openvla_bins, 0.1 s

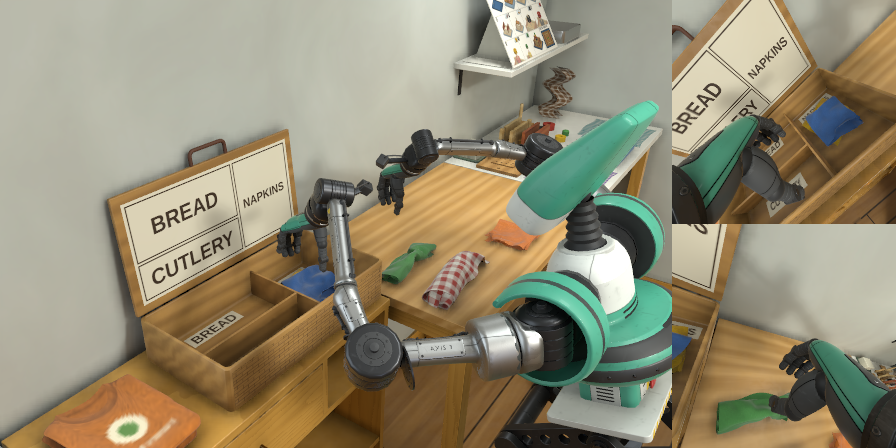R 141 -49 1640, -2 88 48, -44 -43 78, 42, tips 15 18 124, 21 75 125, 4 75 125, -12 76 122, -28 78 109. L -60 72 1391, 1 89 46, 66 34 -67, 80, tips 15 1 124, 21 -94 125, 4 -94 125, -12 -95 122, -27 -94 107. Base. Camera 1712, 0 -89 -46

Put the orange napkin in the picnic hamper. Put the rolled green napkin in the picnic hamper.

141 125 136 128 137 132 112 128 128 128 128 128 128 128 128 128 128 128 128 128 128 128 135 124 137 128 126 127 212 128 128 128 128 128 128 128 128 128 128 128 128 128 128 128 128 128 128
